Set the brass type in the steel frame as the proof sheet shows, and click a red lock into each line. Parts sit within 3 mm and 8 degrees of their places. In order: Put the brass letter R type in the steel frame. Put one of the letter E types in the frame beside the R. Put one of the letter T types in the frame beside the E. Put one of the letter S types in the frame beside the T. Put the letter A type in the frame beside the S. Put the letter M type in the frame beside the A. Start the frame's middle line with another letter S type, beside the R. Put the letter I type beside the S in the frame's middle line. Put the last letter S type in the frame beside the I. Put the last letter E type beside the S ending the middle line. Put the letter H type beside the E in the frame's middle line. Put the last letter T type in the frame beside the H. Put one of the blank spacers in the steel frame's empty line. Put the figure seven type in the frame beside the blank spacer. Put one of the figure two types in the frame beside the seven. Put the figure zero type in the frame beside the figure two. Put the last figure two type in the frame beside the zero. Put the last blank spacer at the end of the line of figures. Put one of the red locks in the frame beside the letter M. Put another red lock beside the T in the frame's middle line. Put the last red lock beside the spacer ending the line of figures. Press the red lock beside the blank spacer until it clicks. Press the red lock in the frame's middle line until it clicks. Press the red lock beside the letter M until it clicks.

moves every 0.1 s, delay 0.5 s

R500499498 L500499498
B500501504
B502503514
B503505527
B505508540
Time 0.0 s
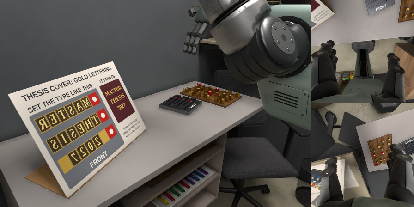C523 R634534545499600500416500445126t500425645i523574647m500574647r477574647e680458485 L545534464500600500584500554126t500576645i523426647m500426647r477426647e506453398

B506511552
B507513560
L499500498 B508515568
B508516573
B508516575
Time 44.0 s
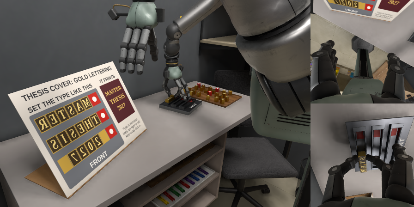C523 R521603525505600497584494447014t500484644i523578645m500515646r477580645e575483515 L492534405500600500538500592126t500576645i523426647m500426647r477426647e498453329

Rt500511496m500484494
Rt500504499m500494498
Rt500499500m500501500
hold
Rt500499500
Rt500499500m500500499
Rt500498500m500502500
Rt500497500m500502500
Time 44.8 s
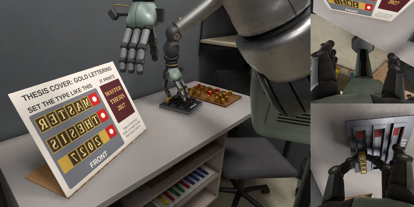C523 R520604525505600497584494447017t500482645i523578645m500517646r477580645e574483515 L492534405500600500538500592126t500576645i523426647m500426647r477426647e498453329

hold
Ri500509495r500508495
R501498499i500514492m500502500r500515491
R501493499t500499500i500516491r500516489
R501487499i500515490r500512492
R503485499500497500500i500511491m500501501
R506486500500493500500t500499500i500506495r500505496
R515489503500485500500i500504496
R524492506500476500500r500504497
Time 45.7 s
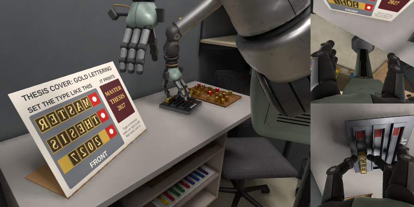C523 R521603525505600497584494447023t500479645i523590639m500520646r477594637e575483515 L492534405500600500538500592126t500576645i523426647m500426647r477426647e498453329

R531496508500469500500i500504496r500504496
R534498509500465500500i500502498
R535499508500464500500r500504496
R535498509500464499500r500503498
R535498509500464499500i500505496
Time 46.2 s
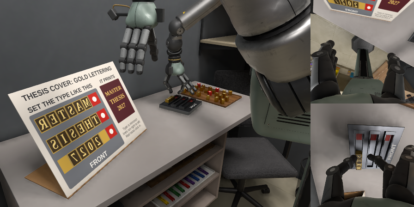C523 R527597527505600498594494467025t500478645i523599633m500521647r477599632e581478514 L492534405500600500538500592126t500576645i523426647m500426647r477426647e498453329

R534498509501464500500r500504497
R535500508500463500500i500503497r500502498
R535501509500464499500i500503497
R535504509500465499500i500503497
R532507508500468500500i500503498r500502498
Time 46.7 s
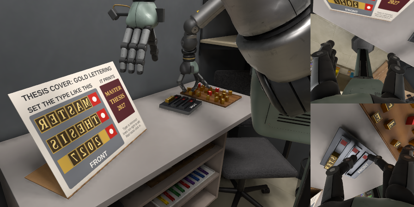C523 R545597532505600502595494532026t500478645i523598634m500521647r477601631e593472512 L492534405500600500538500592126t500576645i523426647m500426647r477426647e498453329

R526509506500473500500r500503497
R520509504501479499500i500503497
R512506502500488499500
R505503500500495500500
hold
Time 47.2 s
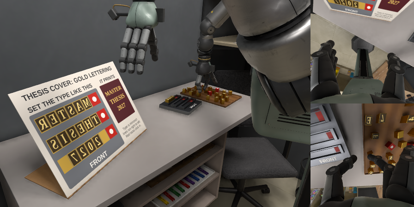C523 R563599537503600505556494583026t500478645i523600632m500521647r477600631e603468509 L492534405500600500538500592126t500576645i523426647m500426647r477426647e498453329

hold
hold
hold
hold
R501502499500499500500
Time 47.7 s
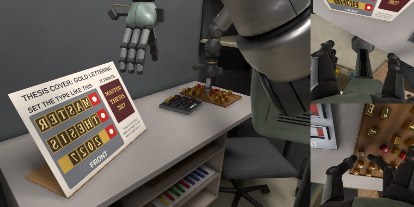C523 R569603539502600506537494593026t500478645i523603629m500521647r477600631e604469509 L492534405500600500538500592126t500576645i523426647m500426647r477426647e498454329

R502505499500498500500
R502508499500498500500
R501509499
R500508499
R500505499
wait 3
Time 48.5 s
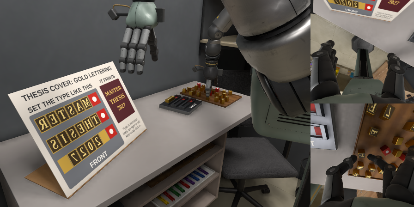C523 R569606539502600506535494594026t500478645i523603629m500521647r477600631e604471511 L492534405500600500538500592126t500576645i523426647m500426647r477426647e498453329

R501499499t500503500m500496500r500502498
Rt500504500m500495500
Rt500504500m500494500
Rt500504500m500494500
Rt500504500m500494500
Rt500502499m500495498
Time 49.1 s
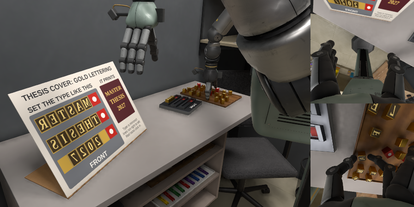C523 R569608539502600506535494594025t500478645i523603629m500520647r477600631e604472512 L492534405500600500538500592126t500576645i523426647m500426647r477426647e498453329

Rt500508497i500496504m500487494r500500499
Rt500513495i500494505m500479490r500497502
R501494499t500515494i500494505m500479490r500494504
R500486499t500515494i500494505m500479490r500495504
R499479498500501500500i500494505r500497502
R496474497500504500500i500493505m500478490r500499501
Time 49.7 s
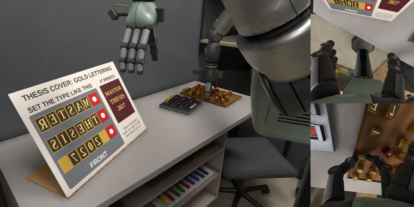C523 R569608539502600506535494594015t500481645i523602629m500514647r477599632e604472512 L492534405500600500538500592126t500576645i523426647m500426647r477426647e498453329

R490474496500511500500i500494504
R481479494500521500500r500498501e503500500
R474486494501530500500i500495503r500499501e499509507
R469492493500534500500i500494503r500499501
R468496492500535500500r500498501
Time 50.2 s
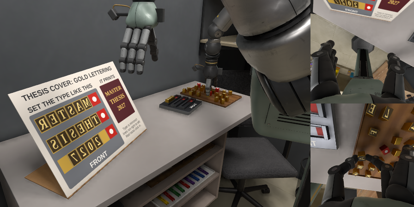C523 R569600539502600506537494593013t500482644i523593637m500514646r477590639e605467508 L492534405500600500538500592126t500576645i523426647m500426647r477426647e498453329

R468498491500536500500i500495502r500499500
R469499491500536500500i500495502
R469499491500536501500i500495502
R468499492501536501500
R468500492501537501500
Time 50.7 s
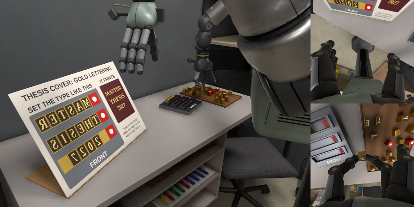C523 R554594536505600504580494560013t500482644i523584642m500514646r477588640e602470510 L492534406500600500538500592126t500576645i523426647m500426647r477426647e498453329

R469501492500536500500
R470502492500535501500
R474503493500530501500
R481503494500523501500
R488502495500515500500
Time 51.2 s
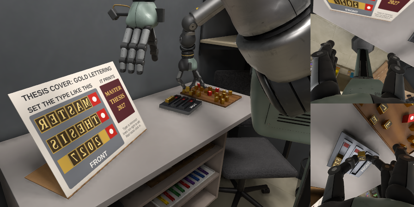C523 R537594532506600500600494496013t500482644i523579644m500514646r477583643e591476514 L492534405500600500538500592126t500576645i523426647m500426647r477426647e498453329

R494501497500508500500
hold
hold
hold
hold
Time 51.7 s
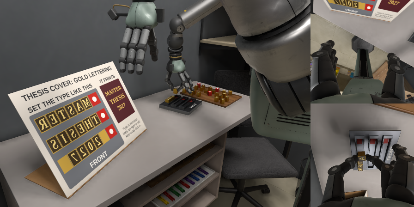C523 R524596529505600497586494449013t500482644i523578644m500514646r477583643e581481516 L492534405500600500538500592126t500576645i523426647m500426647r477426647e498453329

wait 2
R501500499
R501502498501501501500
R501504498
R501504498501500501500
R501504498
R501504498
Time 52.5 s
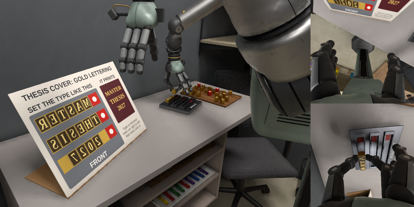C523 R523596529505600497585494447013t500482644i523578644m500514646r477583643e581481516 L492534405500600500538500592126t500576645i523426647m500426647r477426647e498453329

R500504498
R500504498
R501504498
R501504499
R500504499
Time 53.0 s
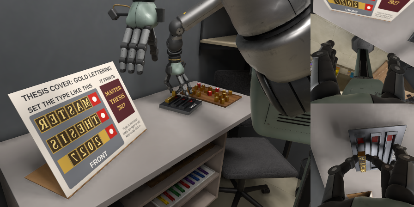C523 R524599529504600498585496447013t500482644i523578644m500514646r477583643e581483517 L492534405500600500538500592126t500576645i523426647m500426647r477426647e498453329

R500504498
R500503497
R500502498
R501501498
R501500498
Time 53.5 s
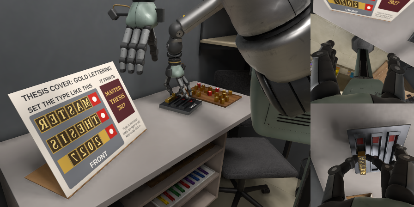C523 R523602529504600498585496447013t500482644i523578644m500514646r477583643e580484517 L492534405500600500538500592126t500576645i523426647m500426647r477426647e498453329

hold
hold
Rt500509497m500487495r500503498
Rt500502499m500498499r500501500
Rt500499500m500501500
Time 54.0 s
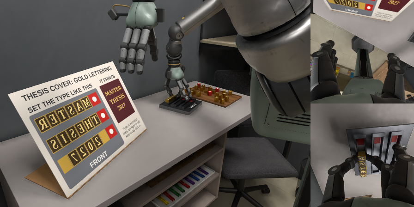C523 R523604528504600498585496447013t500482644i523578644m500514646r477583643e579485517 L492534405500600500538500592126t500576645i523426647m500426647r477426647e498453329

hold
Rt500499500
Rt500499500m500501500r500499501
Rt500497500i500504498m500504500r500503498
hold
Ri500504498m500502500
Ri500510495m500501500r500506496
R500497499t500501500i500512493m500501500r500512492
R500491499i500513492r500517487
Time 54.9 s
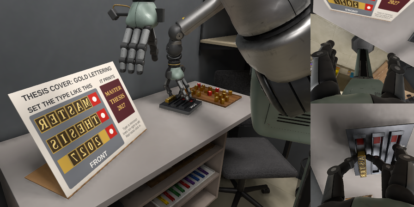C523 R523604528504600498585496447018t500480645i523578644m500516647r477584643e579485517 L492534405500600500538500592126t500576645i523426647m500426647r477426647e498453329

R501486500500501500500t500501500i500512491
R504485500500504500500i500510493r500509493
R509487502500509500500r500505496
R516490506500519500500
R523494509500528499500i500501499r500504496
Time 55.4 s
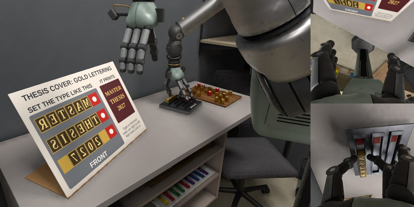C523 R523604528504600498585496447023t500478645i523590638m500519647r477588640e580484517 L492534405500600500538500592126t500576645i523426647m500426647r477426647e498453329

R528497511500534499500r500504496
R530498511500536500500
R530499511500536500500
R529499511501536499500
R530498512501537499500
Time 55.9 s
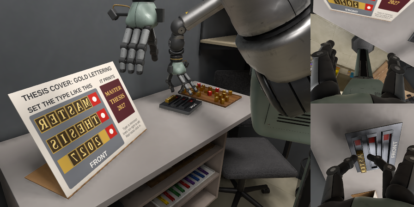C523 R528597530503600497572495430023t500479645i523602630m500520647r477599633e589484518 L492534405500600500538500592126t500576645i523426647m500426647r477426647e498453329

R530498511501536500500
R529499510500536500500e531518500
R529499510500536500500e524503495
R529498511501536499500e521495493
R530497511501536499500e522492491
